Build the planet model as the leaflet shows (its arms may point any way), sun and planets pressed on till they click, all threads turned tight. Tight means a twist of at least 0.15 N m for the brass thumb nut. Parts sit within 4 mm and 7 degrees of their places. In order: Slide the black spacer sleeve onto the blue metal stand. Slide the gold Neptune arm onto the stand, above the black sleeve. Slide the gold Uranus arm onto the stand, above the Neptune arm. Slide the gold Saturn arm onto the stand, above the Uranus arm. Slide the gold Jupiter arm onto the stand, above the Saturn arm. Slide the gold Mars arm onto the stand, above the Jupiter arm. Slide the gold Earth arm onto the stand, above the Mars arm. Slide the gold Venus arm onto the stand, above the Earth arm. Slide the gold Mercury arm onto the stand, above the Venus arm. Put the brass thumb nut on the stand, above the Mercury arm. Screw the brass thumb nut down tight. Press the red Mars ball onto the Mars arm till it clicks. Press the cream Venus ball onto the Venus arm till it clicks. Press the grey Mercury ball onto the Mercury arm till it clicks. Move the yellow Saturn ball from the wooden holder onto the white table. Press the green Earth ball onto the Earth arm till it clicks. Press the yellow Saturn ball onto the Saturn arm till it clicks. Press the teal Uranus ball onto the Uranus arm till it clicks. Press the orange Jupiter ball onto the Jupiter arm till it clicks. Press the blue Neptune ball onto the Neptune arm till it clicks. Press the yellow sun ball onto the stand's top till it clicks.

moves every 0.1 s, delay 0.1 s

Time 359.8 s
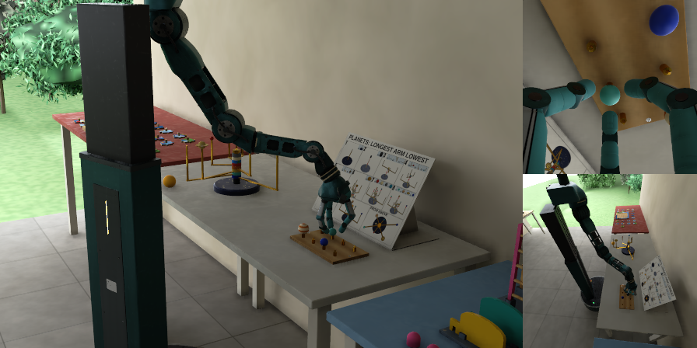C516 R554681724499600500407500536036t500474652i523513652m477513652e475604738

R500502501
R500500500
hold
Rt500502500i498499500m502499500
Rt500508500i494496500m507496500
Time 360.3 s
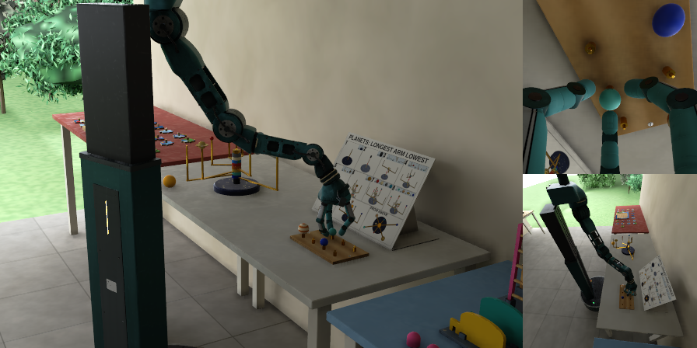C516 R554682724500600500407500536036t500474652i523513652m477513652e475604738

Rt500512500i490494500m510494500
Rt500506500i495497500m505497500
Rt500506498i492496497m508496497
Rt500512493i484491490m517490490
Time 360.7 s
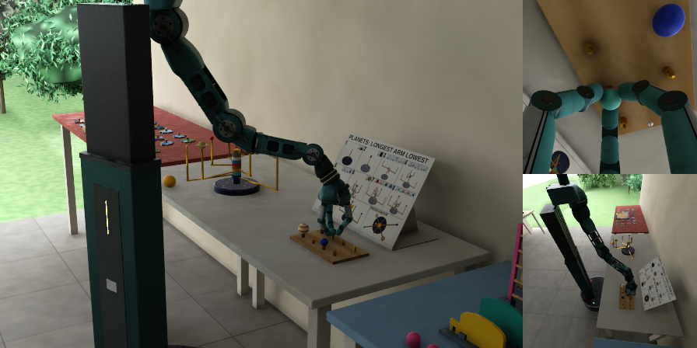C516 R554682724500600500407500536019t500483652i516509652m484509652e475604738

Rt500520489i476486484m525486483
Rt500517491i479488487m522487486
R500499500t500512494i484491491m517490490
R500491500
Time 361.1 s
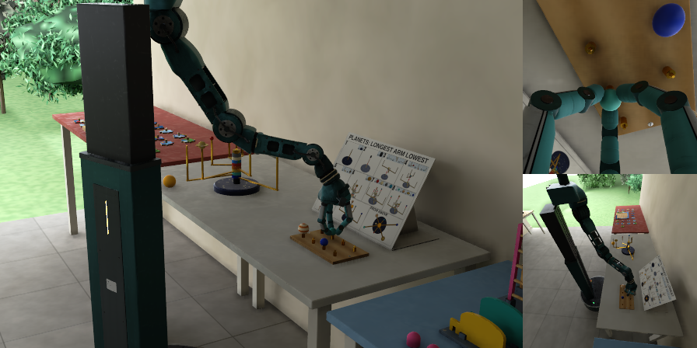C516 R554682724500600500407500536016t500484651i514508651m485508651e475604738

R499482501500500499500
R493474504
R484469509
R472472516t500513493i483490490m518489489
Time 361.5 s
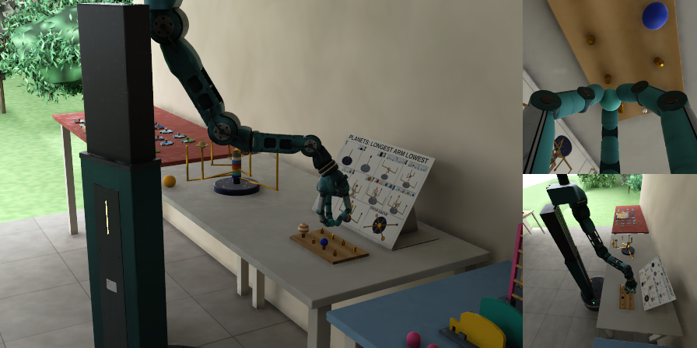C516 R551672726501600500407501536016t500484651i514508651m485508651e468608739

R462477522t500515492i481489488m520488487
R457483526t500517491i478487486m523486485
R455486526t500518490i477487485m524486484
R455487526
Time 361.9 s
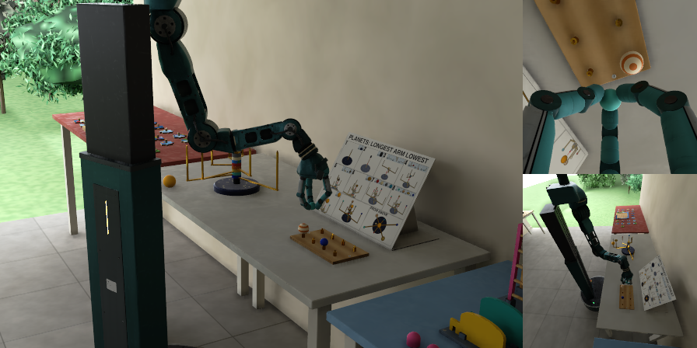C516 R534664736502600500407502536016t500484651i514508651m486508651e451614743

R455488526
R455488526500498501500
R455488526500495501500
R455488527501492501500
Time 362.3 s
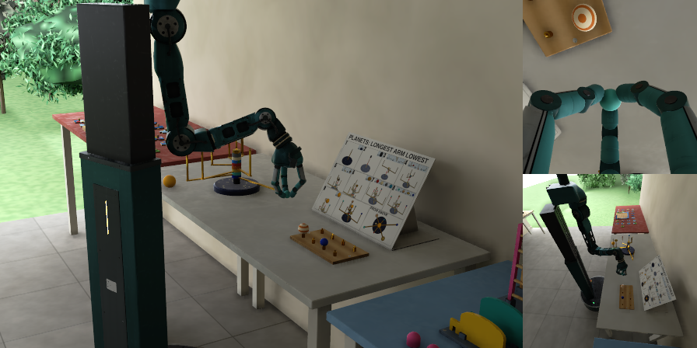C516 R515658748502600499406502533016t500484651i514508651m486508651e434617743

R455488527500490501500
R456488527500489501500
R457488527501488501500
R458488529501486501500
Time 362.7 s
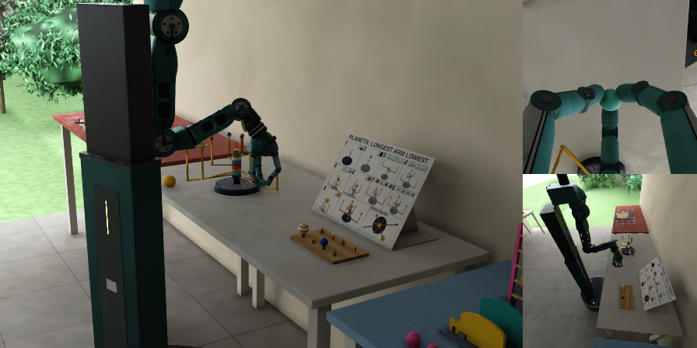C516 R496652759502600500402502518016t500484651i514508651m486508651e420616738

R458488531500485501500
R460488533500484501500
R462488535501483502500
R464488538501483502500
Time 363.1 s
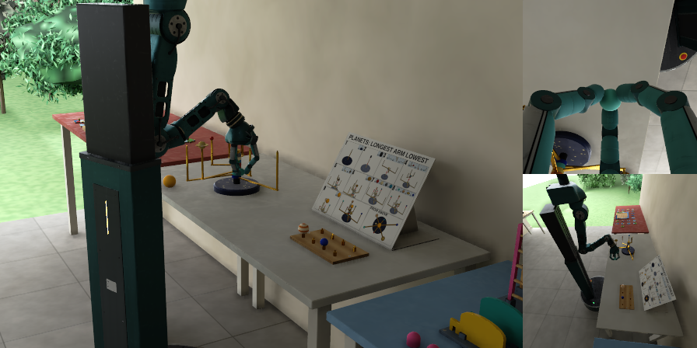C516 R479647773501600500400501494016t500484651i514508651m486508651e418615729

R465487539500483501500
R467487541500483501500
R469488543501483501500
R469488543501483501500
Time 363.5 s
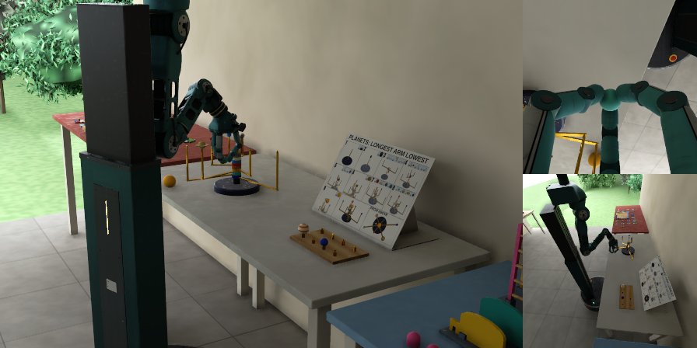C516 R465641791501600500405501470016t500484651i514508651m486508651e427616732

R469488543500483501500
R469487544500483501500
R469487544500484501500
R469487543500485501500
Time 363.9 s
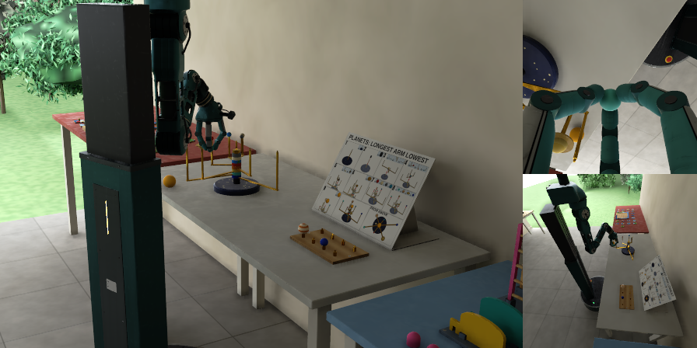C516 R453636809501600500415501448016t500484651i514508651m486508651e431617746

R469487543500485501500
R470488542501487501500m523485484
R470489541501488501500t500516492i480488488m521486486
R472493538500490501500t500518490i478487486m523485484
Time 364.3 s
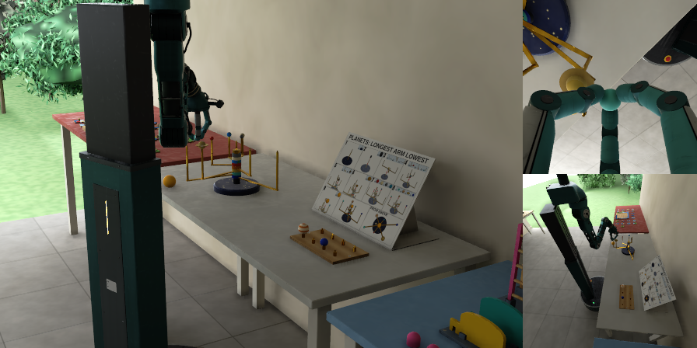C516 R441631825501600500426501433016t500484651i514508651m486508651e431615759

R476499533500492501500t500516492i481488488m521487486
R483506523501495500500t500517491i479487487m522486485
R490510513501497500500t500518490i478486486m523485484
R497507505t500516492i481488488m520486486
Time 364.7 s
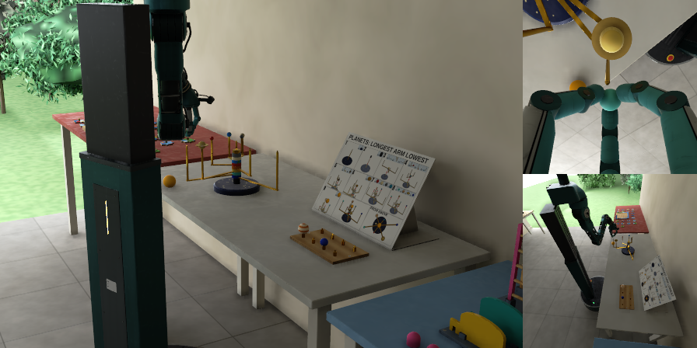C516 R432632837501600500433500426016t500484651i514508651m486508651e427612771

R499502501501499501500t500512494i485491491m516489490
Ri485491491m516489490
Rm516489490
R501501500i485490491m516489490
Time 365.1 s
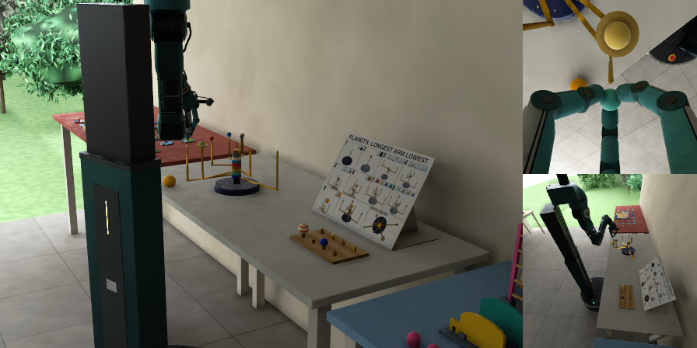C516 R432633838500600501434500425016t500484651i514508651m486508651e427612770

R501508500m516489490
R500515499m516489490
R500515499m516489490
R500512499m516489490
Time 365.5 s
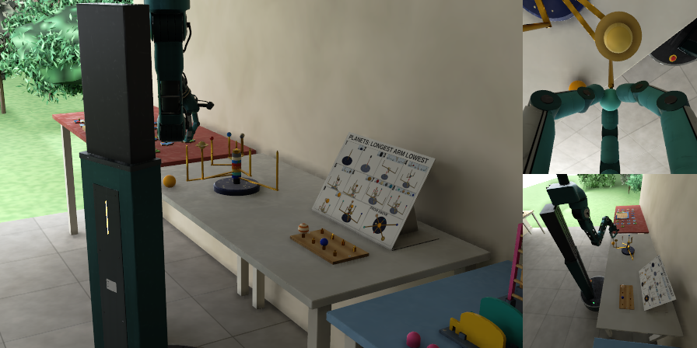C516 R432637838500600500434500425016t500484651i514508651m486508651e428613769

R500509500500500500500m516489490
R500508500m516488490
Rm516488490
Rm516488490
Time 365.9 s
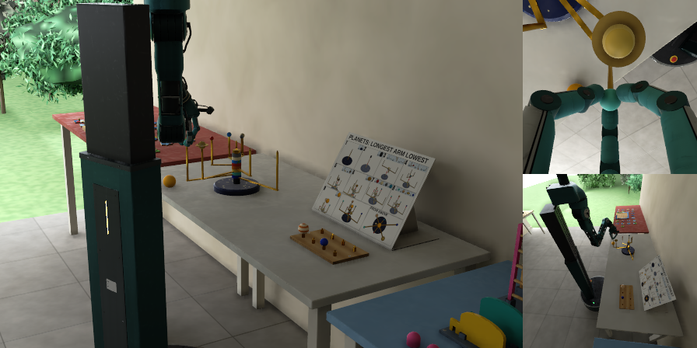C516 R432641838500600500434500425016t500484651i514508651m486508651e428613767

Rt500513493i484490490m517488488
Rt500512494i485490492m516488490
R500501500m516488490
Rm516488490
R500503500t500513493i484489490m517488489
R500505500t500515492i481488488m519486487
R500508500t500517491i479487486m522485485
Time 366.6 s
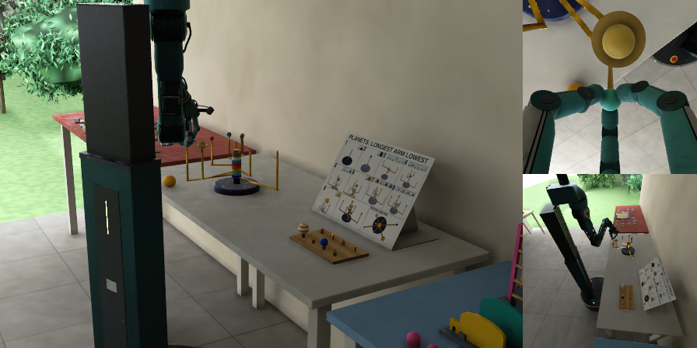C516 R432641838500600501434500425016t500484651i514508651m486508651e428613766

R500510500t500518490i478486486m523484484
R500511500i478486486m523484484
R500510500i478486486m523484484
Ri477487485
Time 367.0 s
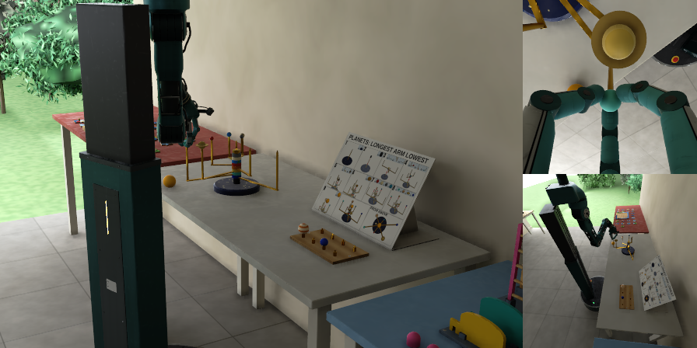C516 R432642838500600501434501425015t500485651i514508651m486508651e428613766

hold
R500510500
R500501502500500500500
hold
hold
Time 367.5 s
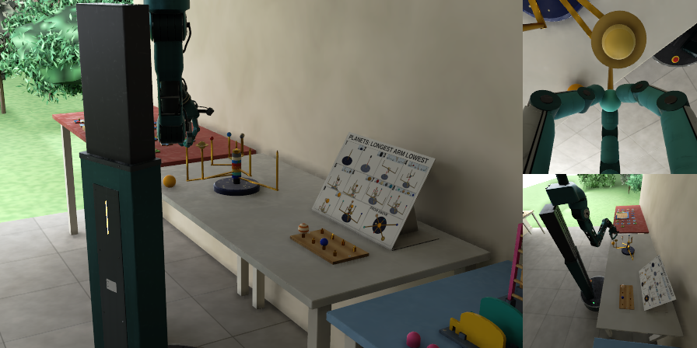C516 R432642838500600501434501425015t500485651i514508651m486508651e428613766

hold
R500500501
hold
hold
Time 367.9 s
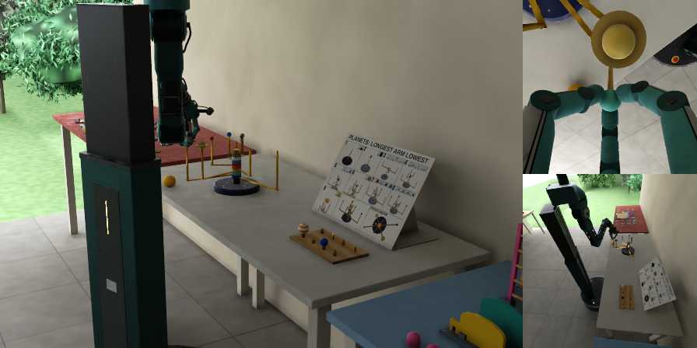C516 R432641838500600501434501425015t500485651i514508651m486508651e428613766

hold
R500500500
hold
hold
hold
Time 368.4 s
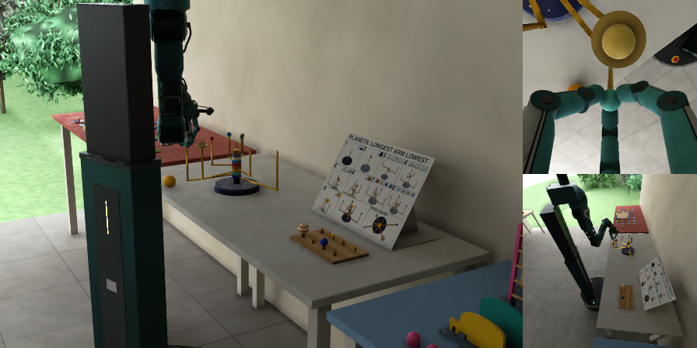C516 R432641838500600501434501425015t500484651i514508651m486508651e428613766

hold
Rt500510495i487492492m514492492
Rt500501500i499499500m502499500
Rt500499500i501500500m499500500
Rt500499500i501501500m499501500
Rt500498499i501501499m499501499
Rt500498500i502501500m498501500
Rt500497500i502501500m498501500
Rt500498500
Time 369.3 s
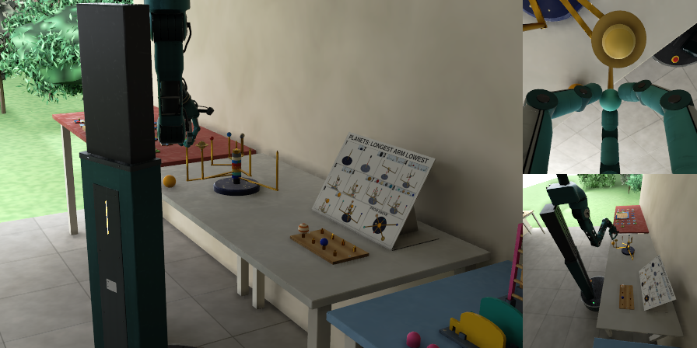C516 R432641838500600501434501425023t500480651i517510651m483510651e428613766

R500496500499500500500t500498500i502501500m498501500
R501489499t500498501i502501501m498501501
R503479497499501500500t500497501i502501501m498501501
R507471493499502500500i502501501m498501501
R515473485500504500500
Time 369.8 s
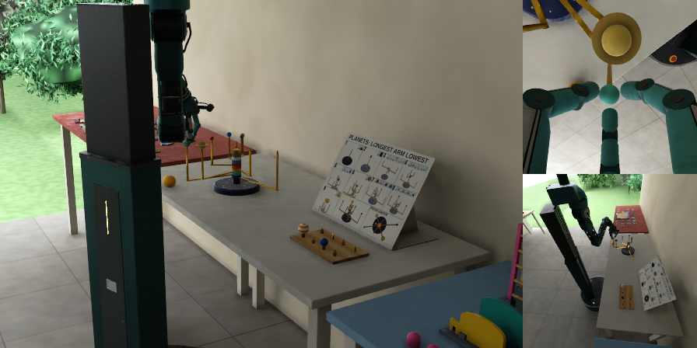C516 R433635837500600500433500426029t500477652i519511652m480511652e428612769

R526487473500506500500
R534501464499508500500
R537509460499509500500
R536512461500510500500
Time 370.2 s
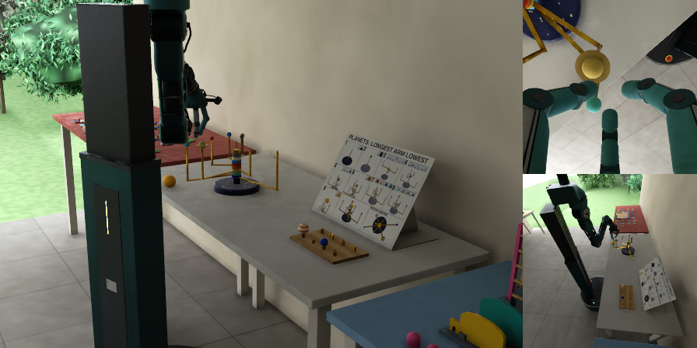C516 R444631825500600500426500433030t500476652i520512652m480512653e432615759

R536514462500511499500
R536514462499513499500
R535514462499513499500
R536514462500513499500
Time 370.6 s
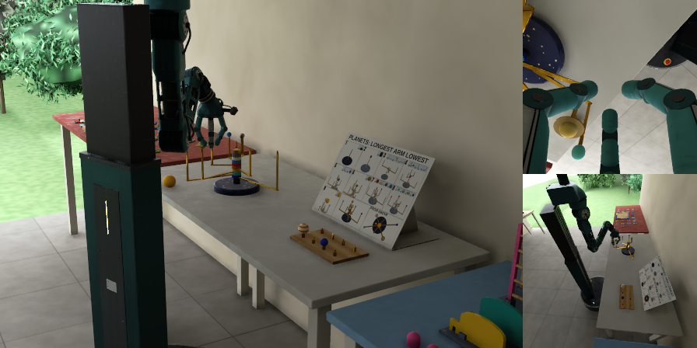C516 R459637808500600500416500446030t500476652i520512652m480512653e432617744

R536514462500514499500
R536514462500514499500
R536514462499515499500
R536514462499515499500
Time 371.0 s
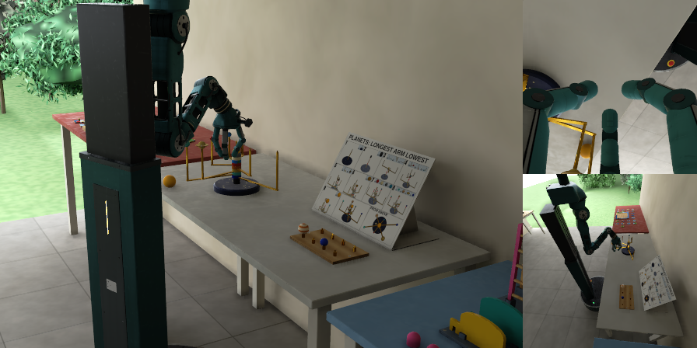C516 R474643791500600501406500465031t500476652i520512652m480512653e426616736

R536514463500515499500
R537514462500515499500
R537513462499515499500
R537513462499514499500
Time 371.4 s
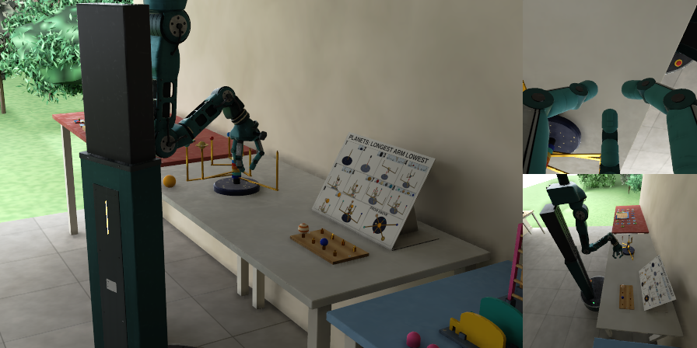C516 R488648776499600501401500484031t500476652i520512652m480512653e423616736

R537514462499514499500
R537514462499514499500
R537514462499513499500
R538514461499513499500
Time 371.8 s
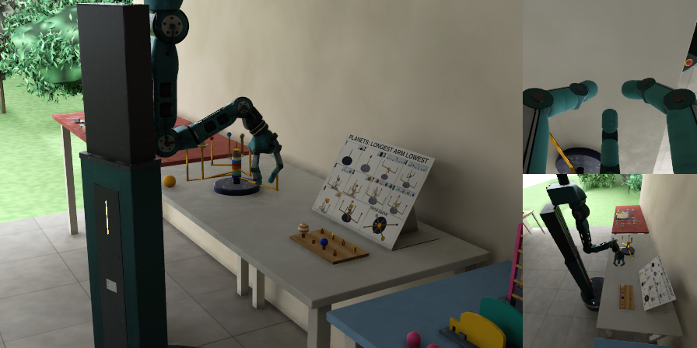C516 R504654758500600501400499508031t500476652i520512652m480512653e428617742

R538513461499512499500
R537513462499512499500
R537515463499511500500
R535517465499509500500
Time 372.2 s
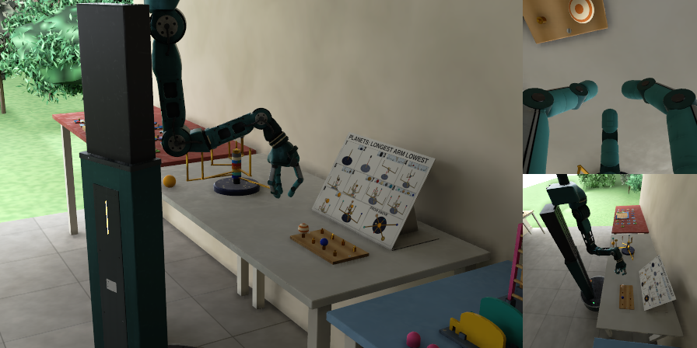C516 R520660741500600500403500526031t500476652i520512652m480512653e440616743

R531518469499507499500
R524519476499506499500
R515518486500504499500
R508514494500502499500
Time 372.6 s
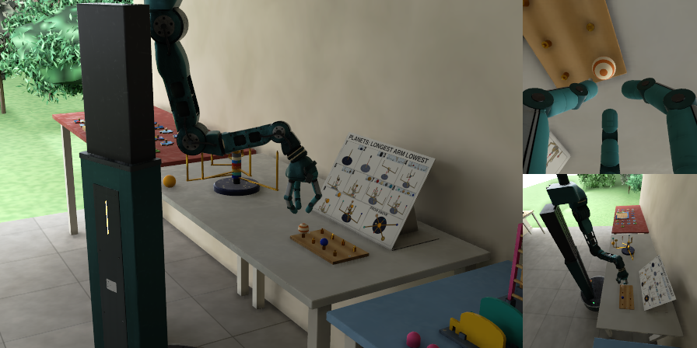C516 R531669728499600500407499536031t500476652i520512652m480512653e450615741

hold
R501501500
hold
hold
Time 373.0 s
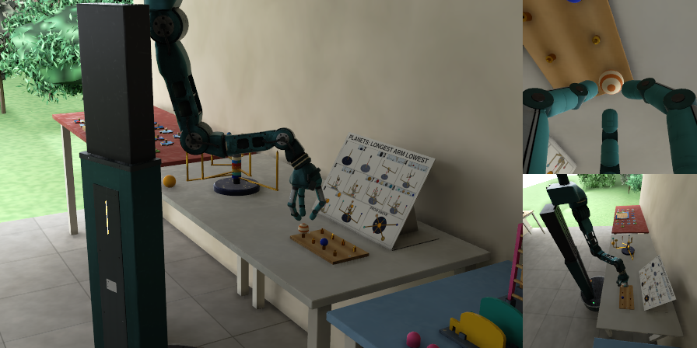C516 R532671727500600500407500537031t500476652i520512652m480512653e450614741

Rt500495500i505503500m495503500
Rt500492500i507504500m493504500
hold
hold
hold
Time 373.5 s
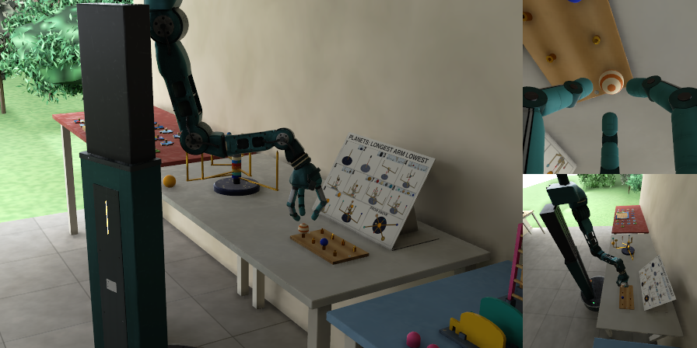C516 R532671728500600500407500536045t500469652i526515652m474515653e450614741

hold
R500504500
R499511500499500500500
R498516500
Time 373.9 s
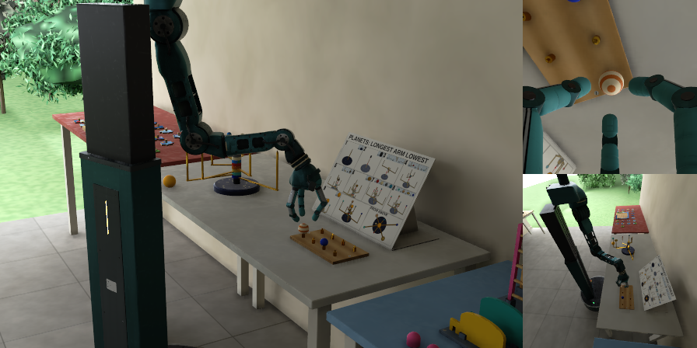C516 R532673728500600500407500537046t500468652i527516652m473516653e450614741

R498518500
R500516500
R500514500
R500510500
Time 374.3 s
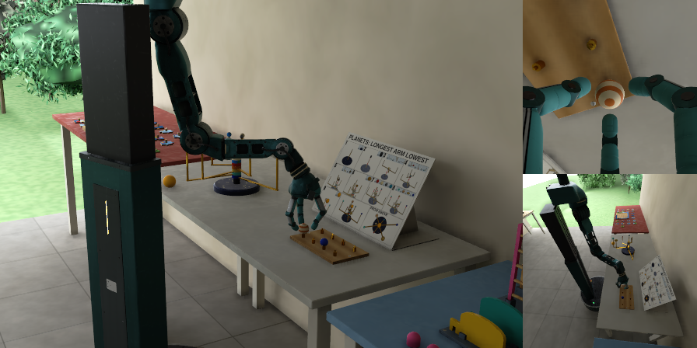C516 R532680728500600499407500536046t500468652i527516652m473516653e450614741

hold
hold
hold
Rt500505500i496498500m505497500
Rt500510500i492495500m509495500
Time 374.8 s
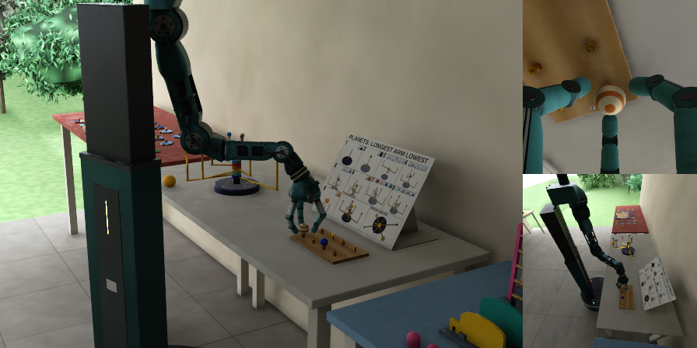C516 R532681728500600499407500536046t500468652i527516652m473516653e450614741

Rt500512500i490494500m510494500
Rt500502499i497498499m504498498
Rt500508496i489494495m512493494
Rt500516492i480489489m521488488
